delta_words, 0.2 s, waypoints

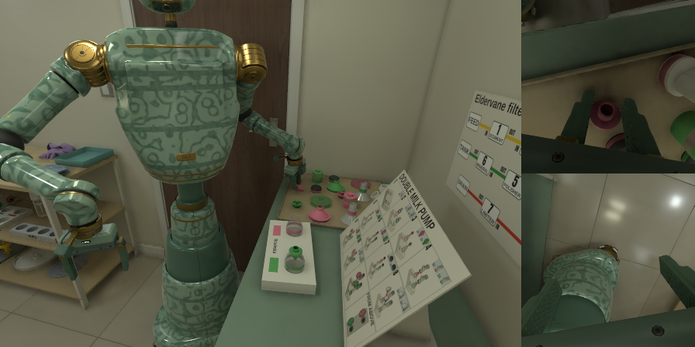R -412 503 522, 0 100 0, -96 0 -27, 110. L 164 535 1089, 12 97 20, 58 -23 78, 32. Base. Camera 1366, 0 40 91, 100 0 0

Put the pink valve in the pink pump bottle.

L right 1 down 1 tipaway 0 B500500500
